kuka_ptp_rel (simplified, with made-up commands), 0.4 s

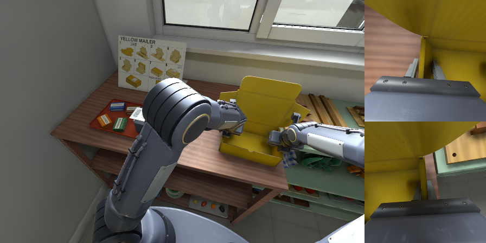R joints -7 26 -11 106 -34 24 23, 538 -244 20, 44 -1 -90, 0 -100 1, 9. L joints -51 49 -28 93 -19 30 45, 541 -28 25, 46 -1 -89, -2 -100 1, 37. Torso joints 384. Base. Head 18 48. Camera 46 23 596, 64 21 -74, 32 -95 0

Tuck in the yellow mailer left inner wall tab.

R: GRIP(8.3)
L: PTP_REL {A1 -0.05, A2 0.37, A3 -0.13, A4 -0.26, A5 0.01, A6 0.30, A7 0.33}
L: GRIP(36.4)
